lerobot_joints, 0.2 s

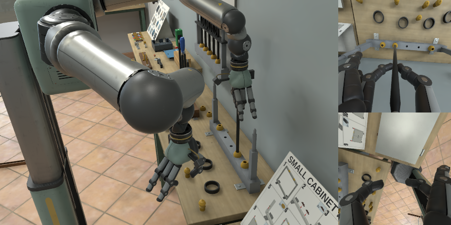R joints 81 69 -108 136 -73 -21 -48, 316 -297 998, 0 0 -100, -93 -37 0, 44, tips 0 -32 129, 23 96 135, 0 30 131, -23 102 129. L joints 99 -2 -119 68 -64 18 72, 591 -21 1053, 1 -1 -100, 1 100 -1, 4, tips 0 13 144, 23 -78 145, 0 -9 146, -23 -84 143. Torso joints 911. Base. Camera 178 -1009 1618, 14 87 -48, 98 -20 -8
{"right_j1.pos": 80.7, "right_j2.pos": 69.0, "right_j3.pos": -107.5, "right_j4.pos": 135.7, "right_j5.pos": -73.2, "right_j6.pos": -20.9, "right_j7.pos": -47.8, "right_grip.pos": 35, "right_thumb_x.pos": 0.0, "right_thumb_y.pos": -31.8, "right_thumb_z.pos": 129.0, "right_index_x.pos": 23.0, "right_index_y.pos": 96.3, "right_index_z.pos": 134.6, "right_middle_x.pos": 0.0, "right_middle_y.pos": 29.5, "right_middle_z.pos": 130.9, "right_ring_x.pos": -23.0, "right_ring_y.pos": 102.2, "right_ring_z.pos": 129.3, "left_j1.pos": 98.7, "left_j2.pos": -2.2, "left_j3.pos": -119.5, "left_j4.pos": 67.6, "left_j5.pos": -64.5, "left_j6.pos": 18.4, "left_j7.pos": 71.6, "left_grip.pos": 4, "left_thumb_x.pos": 0.0, "left_thumb_y.pos": 12.8, "left_thumb_z.pos": 143.9, "left_index_x.pos": 23.0, "left_index_y.pos": -78.0, "left_index_z.pos": 145.2, "left_middle_x.pos": 0.0, "left_middle_y.pos": -9.3, "left_middle_z.pos": 146.0, "left_ring_x.pos": -23.0, "left_ring_y.pos": -84.5, "left_ring_z.pos": 142.8, "t1.pos": 910.8, "forward.pos": 0.0, "left.pos": 0.0, "turn_left.pos": 0.0}

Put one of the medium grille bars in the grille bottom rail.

{"right_j1.pos": 80.8, "right_j2.pos": 69.0, "right_j3.pos": -107.5, "right_j4.pos": 135.8, "right_j5.pos": -73.4, "right_j6.pos": -20.8, "right_j7.pos": -47.6, "right_grip.pos": 35, "right_thumb_x.pos": 0.0, "right_thumb_y.pos": -32.0, "right_thumb_z.pos": 129.5, "right_index_x.pos": 23.0, "right_index_y.pos": 100.3, "right_index_z.pos": 130.7, "right_middle_x.pos": 0.0, "right_middle_y.pos": 30.1, "right_middle_z.pos": 130.7, "right_ring_x.pos": -23.0, "right_ring_y.pos": 101.8, "right_ring_z.pos": 129.9, "left_j1.pos": 98.3, "left_j2.pos": -2.2, "left_j3.pos": -119.9, "left_j4.pos": 67.4, "left_j5.pos": -63.8, "left_j6.pos": 18.3, "left_j7.pos": 71.6, "left_grip.pos": 0, "left_thumb_x.pos": 0.0, "left_thumb_y.pos": -16.1, "left_thumb_z.pos": 126.0, "left_index_x.pos": 23.0, "left_index_y.pos": -77.8, "left_index_z.pos": 145.3, "left_middle_x.pos": 0.0, "left_middle_y.pos": 31.7, "left_middle_z.pos": 116.0, "left_ring_x.pos": -23.0, "left_ring_y.pos": -88.7, "left_ring_z.pos": 139.9, "t1.pos": 910.2, "forward.pos": 0.1, "left.pos": -0.1, "turn_left.pos": 0.0}
